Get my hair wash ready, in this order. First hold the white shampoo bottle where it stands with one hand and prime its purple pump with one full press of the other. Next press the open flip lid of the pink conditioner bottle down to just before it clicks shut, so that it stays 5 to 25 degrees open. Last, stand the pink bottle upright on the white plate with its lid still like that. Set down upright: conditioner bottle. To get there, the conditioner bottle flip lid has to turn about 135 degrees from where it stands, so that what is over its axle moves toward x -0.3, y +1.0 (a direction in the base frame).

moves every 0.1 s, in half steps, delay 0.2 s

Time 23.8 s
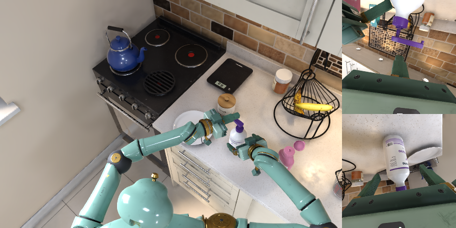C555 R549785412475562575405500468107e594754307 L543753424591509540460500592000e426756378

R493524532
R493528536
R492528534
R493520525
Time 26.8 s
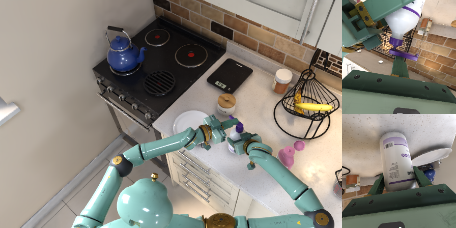C555 R547794423475562574405500468071e595761319 L543764424591508540460500592000e425766379

L500520500
L501520502
R500498500
hold
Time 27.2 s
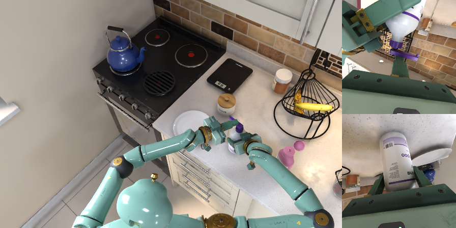C555 R547794423476562574405501468071e595761319 L543765424592506539460500592000e425769379

hold
hold
hold
hold
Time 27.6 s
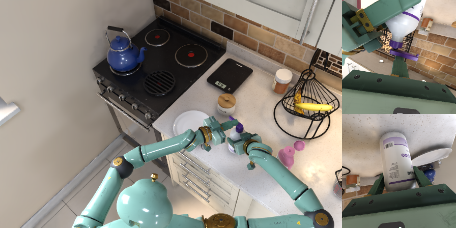C555 R547794423476562574405500468071e595761319 L543765424592506539461500592000e425770379

hold
L501508502
L501492502
L497462503
